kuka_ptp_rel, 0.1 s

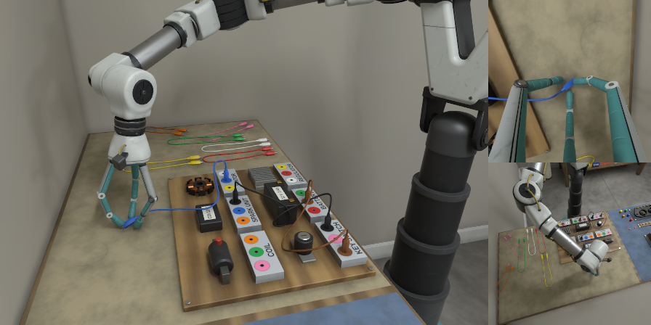R joints 77 46 -99 66 -94 61 -98, 646 -313 5, 15 0 -99, 50 -86 7, 27, tips 0 -22 200, 13 8 199, -19 11 200. Torso joints 466. Base. Camera 785 384 474, -48 -76 -44, -85 53 0

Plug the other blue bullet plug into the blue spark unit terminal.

GRIP(30.4)
SET_index({index_x 1.6, index_y 0.4, index_z -0.1})
